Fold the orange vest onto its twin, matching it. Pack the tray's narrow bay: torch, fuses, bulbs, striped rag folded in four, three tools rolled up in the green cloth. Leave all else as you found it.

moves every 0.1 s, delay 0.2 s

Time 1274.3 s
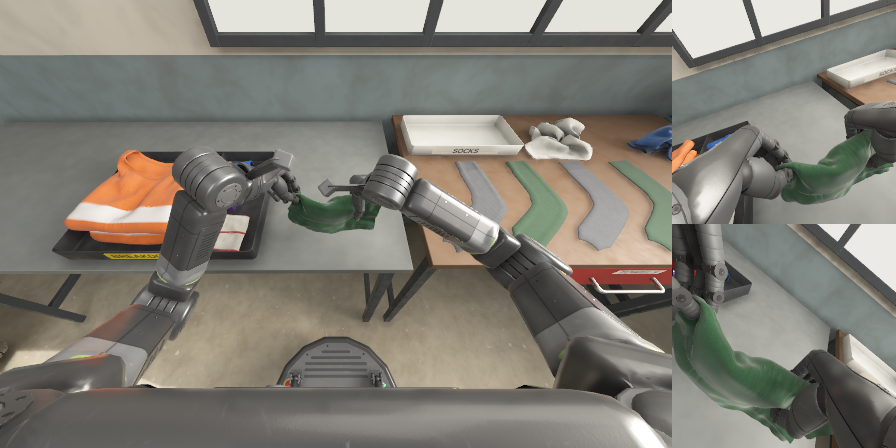C555 R509614338493600499489500599008t514524624i520550626m505545625r488550620l473561609e584596290 L472598333537593507507505400000t515455622i521442626m504448624r487450622l473448610e413613274 E500552

B501500502
B502500505
B503499508
B503499511
B504499512
B504499513
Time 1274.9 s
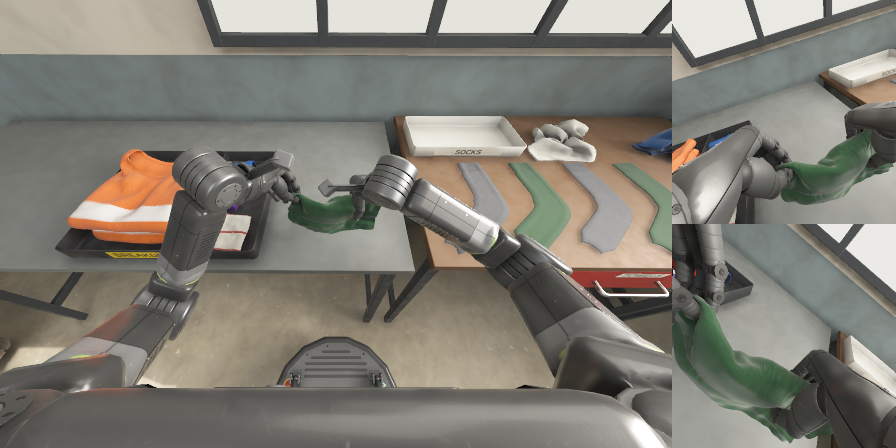C555 R508614338493600499488500599008t514524624i520550626m505545625r488550620l473561609e583597292 L472598333537593507508505400000t515455622i521442626m504448624r487450622l473448610e413613274 E500552

B505499515
B505499516
B506498517
B506498517
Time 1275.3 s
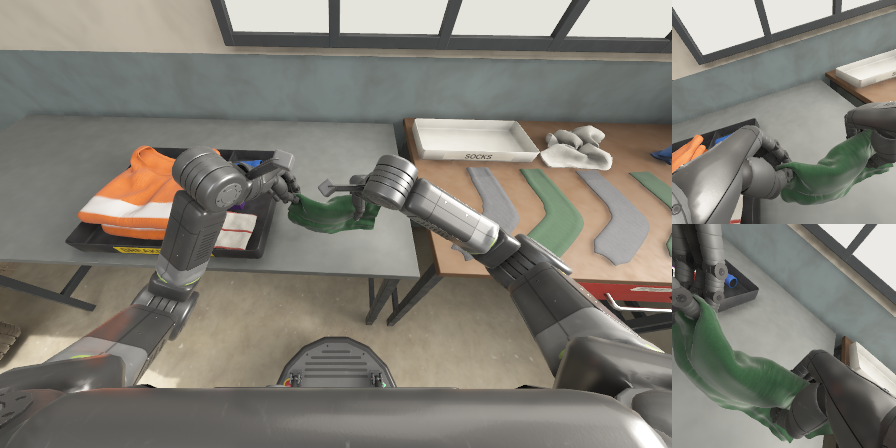C555 R511613342493600499489500599008t515524624i520550626m505545625r488550620l473561609e586595294 L474597337537593507507505400000t515455622i521442626m504448624r487450622l473448610e415612278 E500552

B505499516
B505499515
B504499514
B504499512
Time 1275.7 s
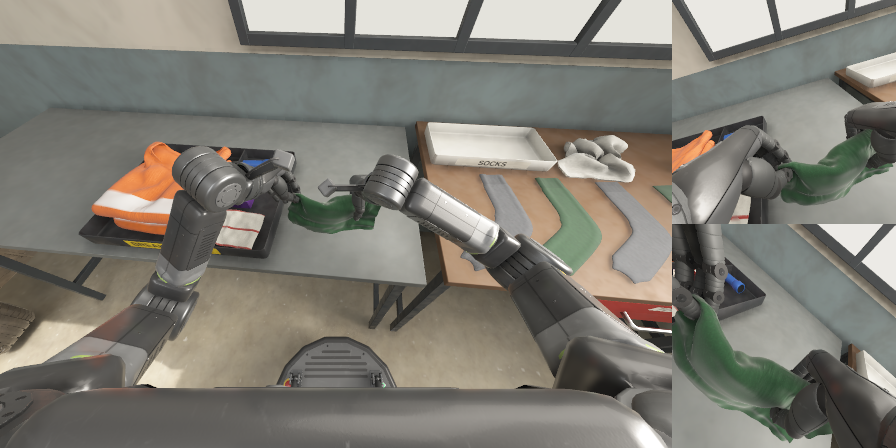C555 R511611342493600499489500599008t515524624i520550626m505545625r488550620l473561609e586594294 L475596337537593507507505400000t515455622i521442626m504448624r487450622l473448610e415610278 E500552

B503499510
B503499508
B502500506
hold
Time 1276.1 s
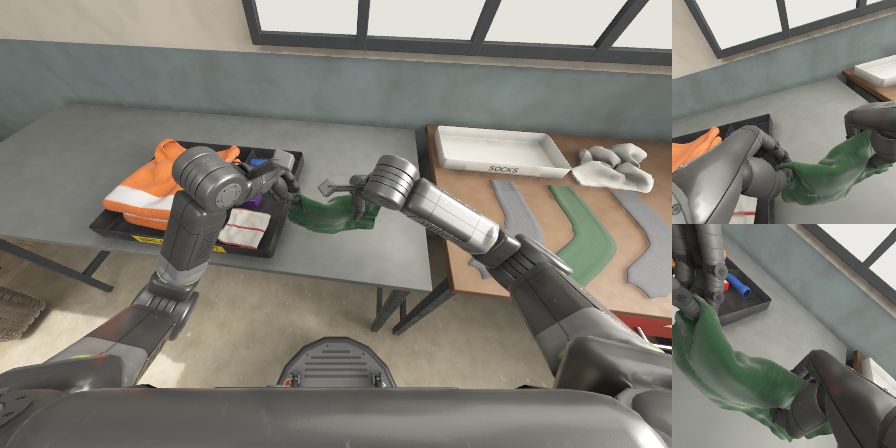C555 R510614344493600499489500599009t515524624i520550626m505545625r488550620l473561609e586597296 L474598339537593507507505400000t515455622i521442626m504448624r487450622l473448610e415613280 E500552

B500500501
B501500502
B502499505
B502499508
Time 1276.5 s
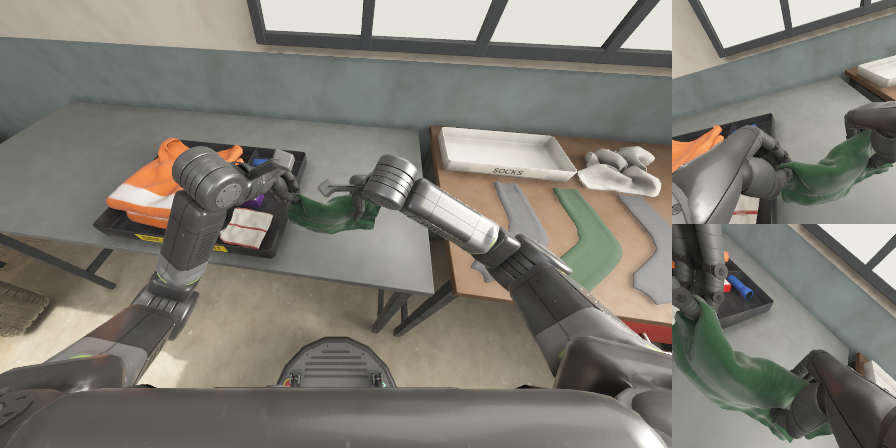C555 R511614343493600499489500599009t515524624i520550626m505545625r488550620l473561609e586597295 L474598339537593507507505400000t515455622i521442626m504448624r487450622l473448610e415613280 E500552

L501499500 B503499510
B504499512
B505499514
B505499515
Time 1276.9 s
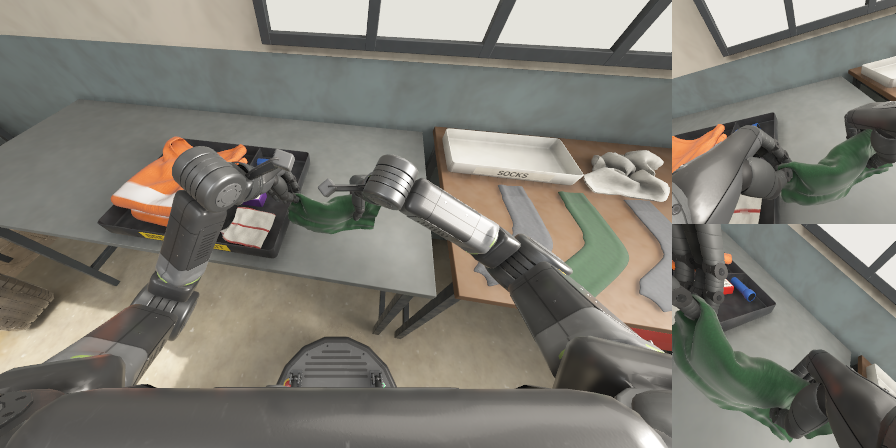C555 R510614344493600499489500599009t515524624i520550626m505545625r488550620l473561609e586597296 L474599339537593507507505400000t515455622i521442626m504448624r487450622l473448610e415613280 E500552

B505499516
B505499516
B506499517
B506499516
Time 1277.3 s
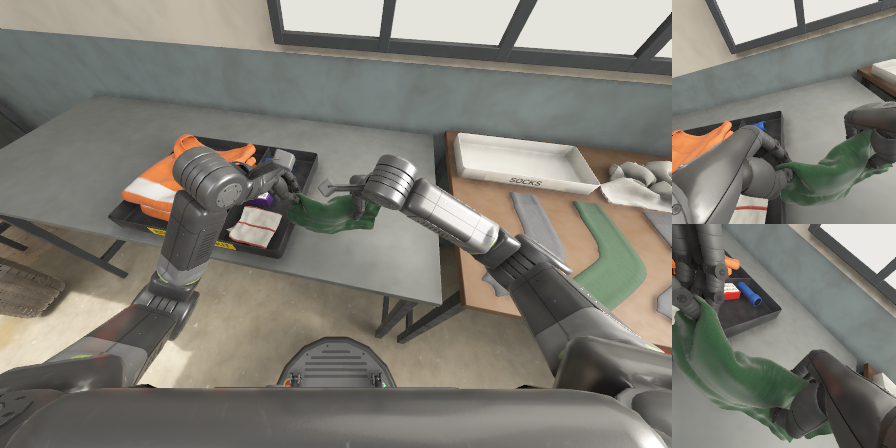C555 R511608344493600499490500600009t515524624i520550626m505545625r488550620l473561609e586591296 L475593340537593507506505400000t515455622i521442626m504448624r487450622l473448610e415608282 E500552

B505498516
B504498514
B504499513
B504500511
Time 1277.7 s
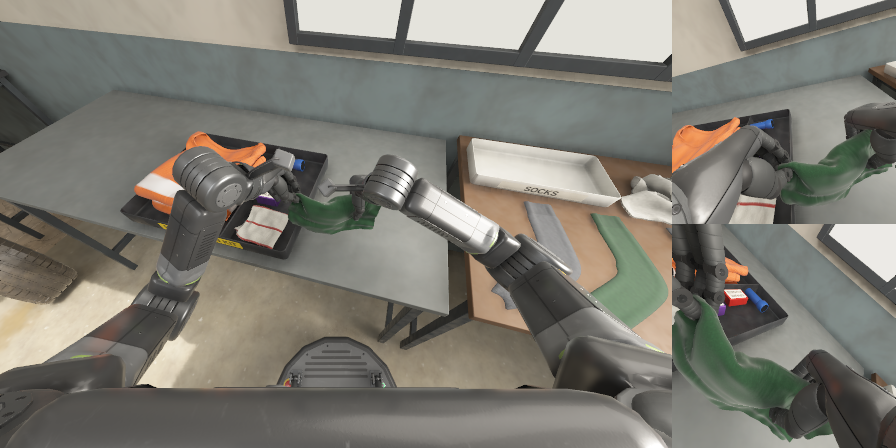C555 R513616341493600499488500599009t516524624i520550626m505545625r488550620l473561609e589598294 L477600337537593507507505400000t515455622i521442626m504448624r487450622l473448610e418615277 E500552

B503500509
B502499506
B501499503
hold
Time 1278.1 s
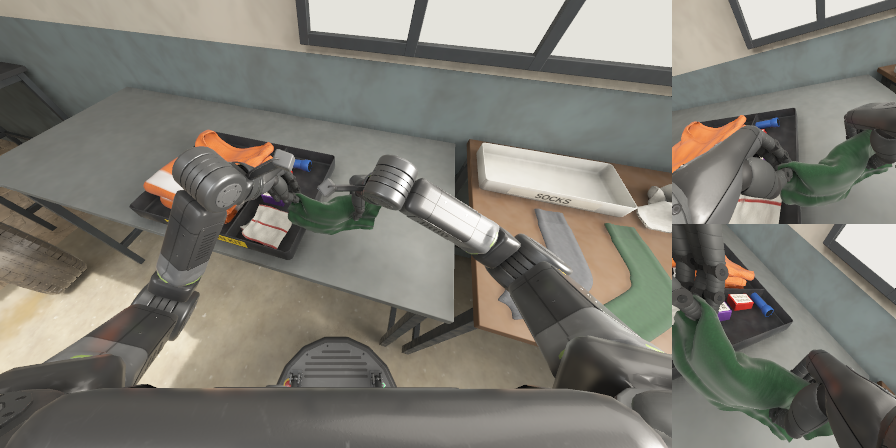C555 R513616341493600499489500599009t516524624i520550626m505545625r488550620l473561609e589598294 L477600337537593507507505400000t515455622i521442626m504448624r487450622l473448610e418615277 E500552

B500500502
B501500504
B502500507
B503499509
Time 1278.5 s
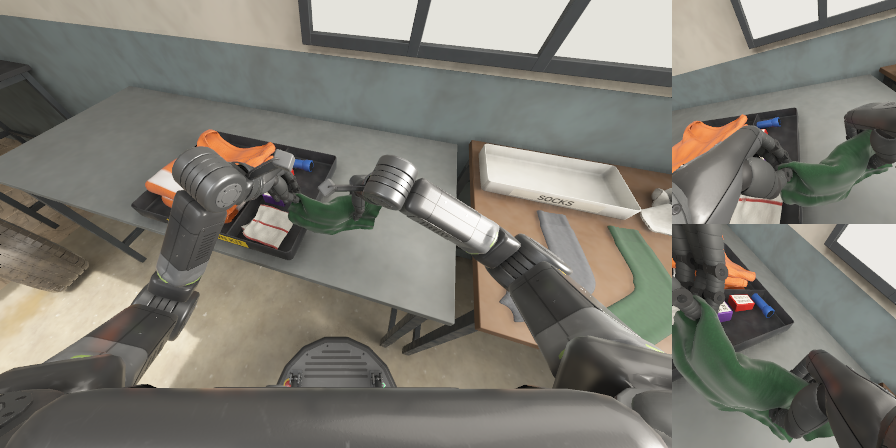C555 R510617340493600499489500599009t516524624i520550626m505546625r487550620l473561609e585599292 L474601336537593507506505400000t515455622i521442626m504448624r487450622l473448610e415616277 E500552

B504499512
B505499513
B505499514
B505499516
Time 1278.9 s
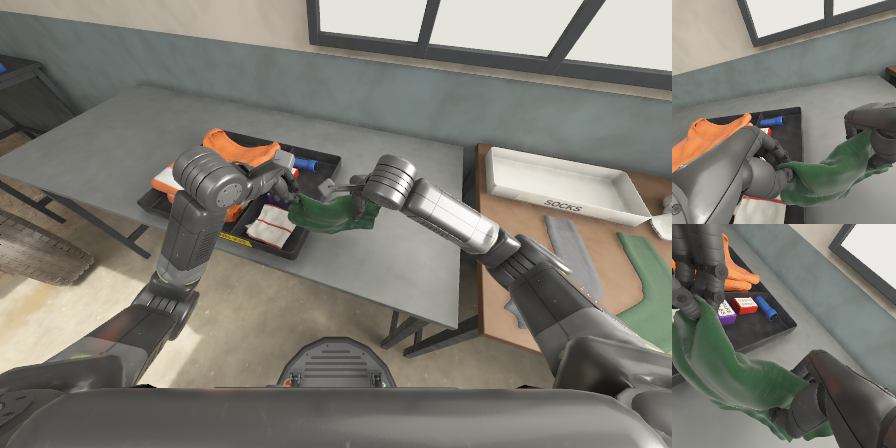C555 R511617340493600499489500599009t516524624i520550626m505546625r487551620l473561609e586599292 L474601336537593507507505400000t515455622i521442626m504448624r487450622l473448610e415616277 E500552

B505499517
B505498516
B506498516
B506499516
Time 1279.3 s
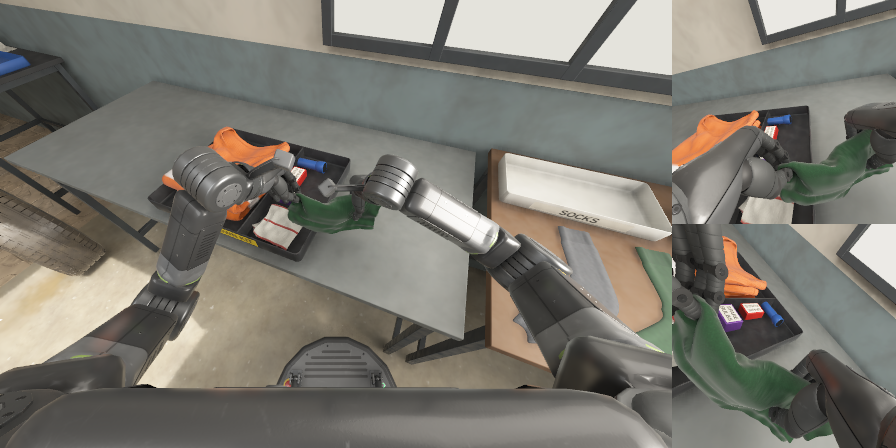C555 R512609346493600499488500599009t517524624i520550626m505546625r487551621l473561609e588592299 L476594341537593507508505400000t515455622i521442626m504448624r487450622l473448610e417608282 E500552

B505499515
Li498527487 B504499513
B503499511
B503499509
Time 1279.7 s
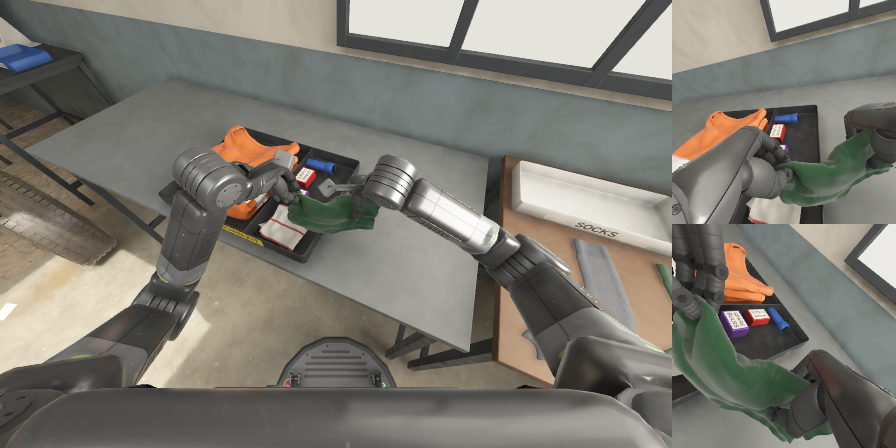C555 R512613342493600499488500599009t517524624i520550626m505546625r487551621l473561609e588596295 L476598337537593507507505400000t515455622i521442626m504448624r487450622l473448610e417612277 E500552

B502499507
B502500505
hold
B500500501
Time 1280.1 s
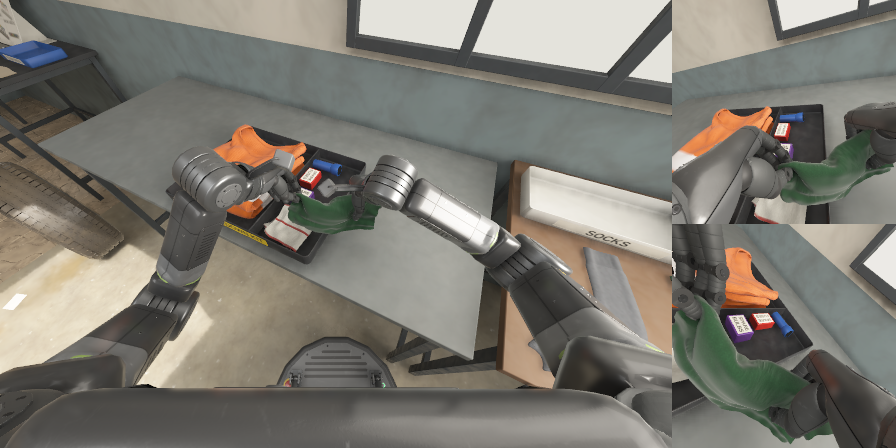C555 R512615341493600499489500599009t517524624i520550626m505546625r487551621l473561609e587597293 L476599336537593507507505400000t516455622i522442626m504448624r487450622l473448610e417614277 E500552

B501500503
B502499506
B503499509
B503499511
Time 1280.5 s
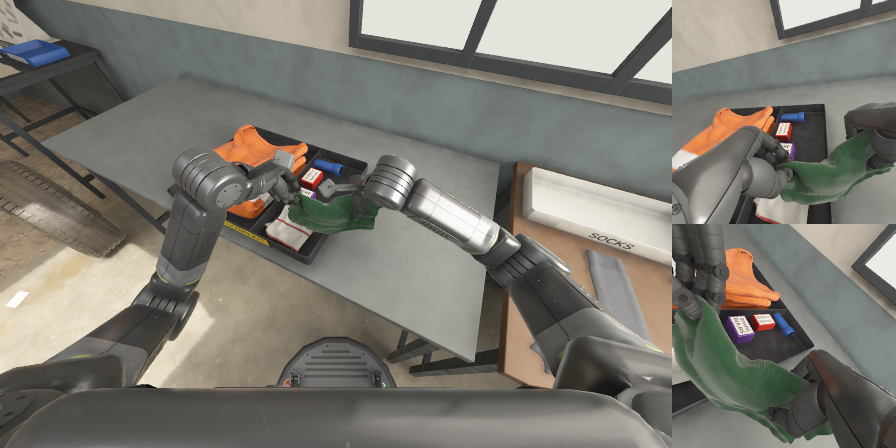C555 R512614340493600499489500599009t517524624i520550626m505546625r487551621l473561609e588597293 L476599336537593507507505400000t516455622i522442626m504448624r487450622l473448610e417614277 E500552

B504499513
B505499514
B505499515
B505499516
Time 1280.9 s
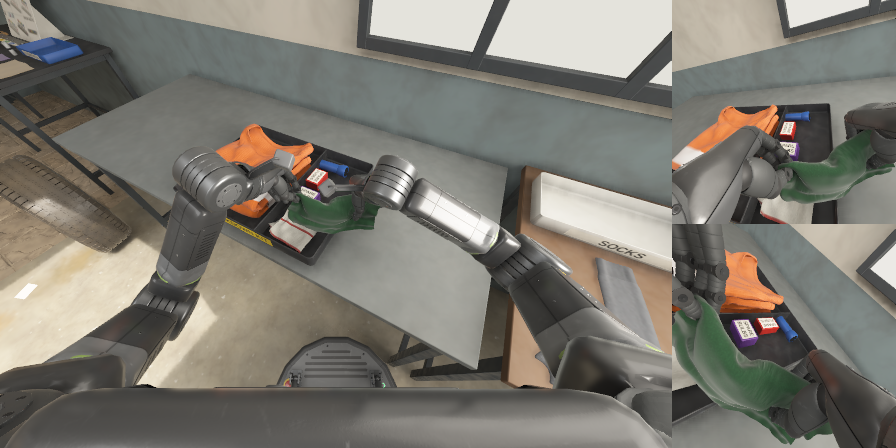C555 R512615341493600499488500599009t517524624i520550626m505546625r487551621l473561609e587597293 L476599336537593507507505400000t516455622i522442626m504448624r487450622l473448610e417614277 E500552

B506499517
B506499517
B505498516
B504498515
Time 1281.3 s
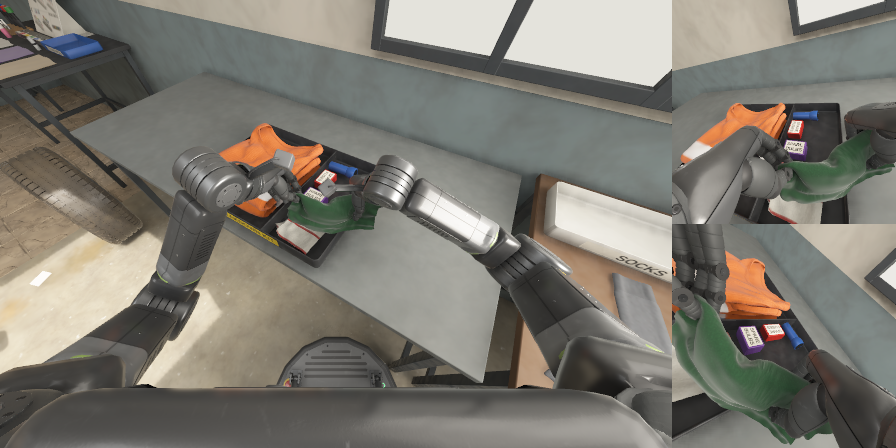C555 R511613341493600499489500599008t516525624i520550626m505545625r487551621l473561609e586596293 L475598336537593507507505400000t516455622i522442626m504448624r487450622l473448610e415612277 E500552

B504499513
B504500511
B504499510
B503499508
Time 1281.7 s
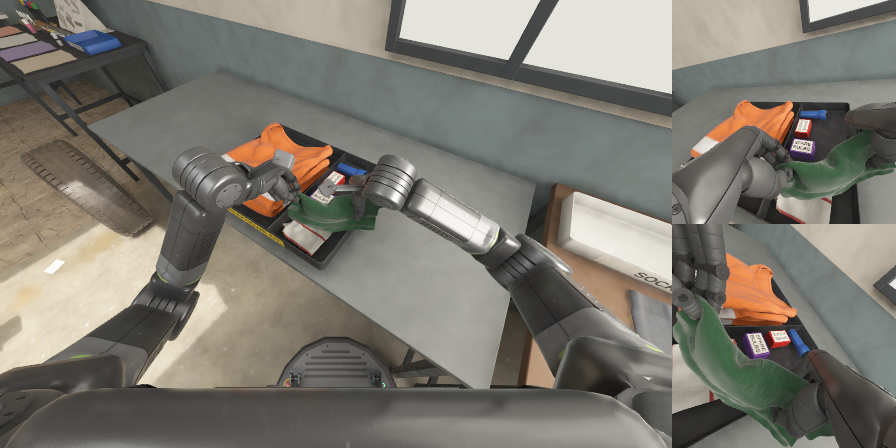C554 R514608342493600499489500599008t514525624i520550626m505545625r488550620l473561609e589590294 L478592337537593507507505400000t516455622i523442626m504448624r487450622l473448610e418607278 E500552

B502500505
hold
B500500502
B501499505
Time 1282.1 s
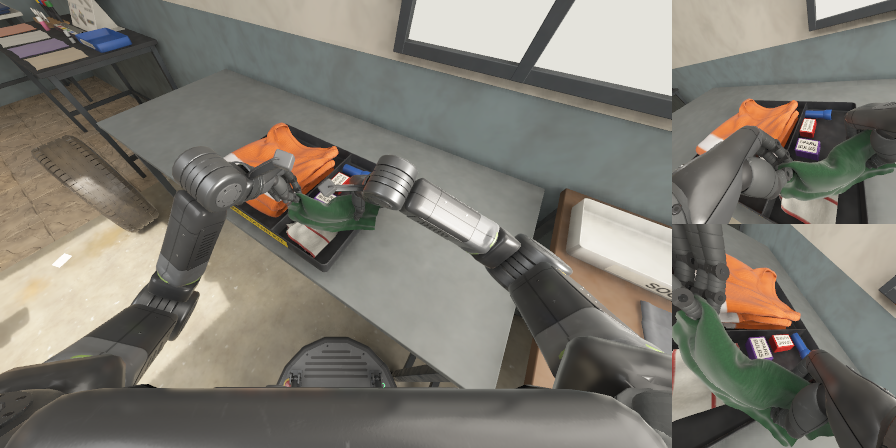C555 R512613339493600499489500599008t514525624i520550626m505545625r488550620l473561609e587596291 L476598335537593507506505400000t516455622i523442626m504448624r487450622l473448610e416613276 E500552

B503499509
B504499512
B505499514
B505499515
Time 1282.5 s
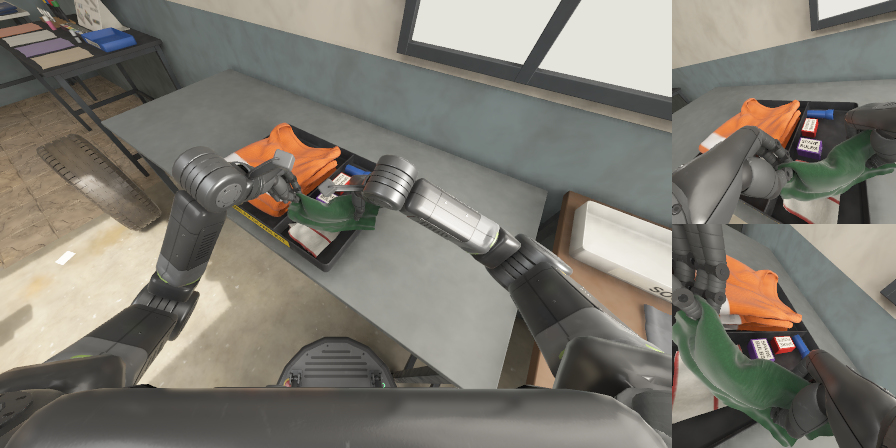C555 R512613340493600500489500599008t514525624i520550626m505545625r488550620l473561609e587596292 L476598335537593507507505400000t516455622i523442626m504448624r487450622l473448610e416613277 E500552

B505499514
B504499512
B503499509
B501499505
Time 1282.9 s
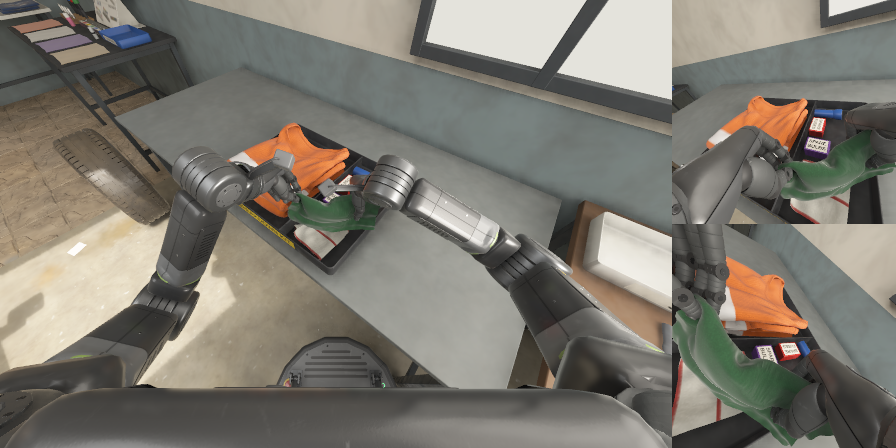C555 R517616345493600499489500599008t514525624i520550626m505545625r488550620l473561609e592599297 L480601340537593507507505400000t516455622i523442626m504448624r487450622l473448610e421616281 E500552

hold
hold
hold
hold
